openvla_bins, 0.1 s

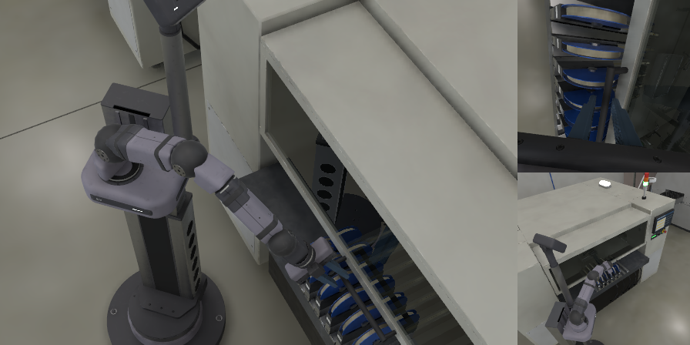R 217 287 2032, 58 42 69, 74 -63 -24, 29. Camera 2848, 0 -58 -81

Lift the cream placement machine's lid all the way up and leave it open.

134 132 134 128 128 128 58
